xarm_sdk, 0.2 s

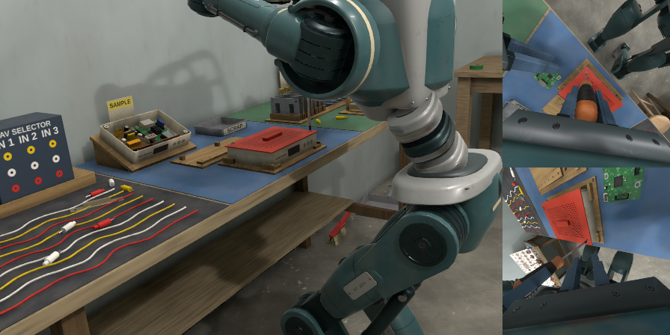R 318 -201 147, -17 66 -73, 0 -74 -67, 21. L 295 -115 202, -2 0 -100, -55 84 1, 29. Base. Camera -394 969 376, 61 -73 -31, -78 -62 -8
right.set_servo_cartesian([318.2, -200.6, 147.4, -137.4, 7.2, 6.5])
right.set_gripper_position(164)
left.set_servo_cartesian([295.3, -115.0, 201.6, 179.6, -0.9, -146.6])
left.set_gripper_position(223)
base.move(0.0, 0.0, 0.0)

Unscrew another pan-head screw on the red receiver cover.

right.set_servo_cartesian([318.4, -200.7, 147.4, -137.4, 7.2, 6.5])
left.set_servo_cartesian([295.8, -115.7, 199.6, 179.6, -1.1, -116.9])
left.set_gripper_position(0)
base.move(0.0, 0.1, 0.0)
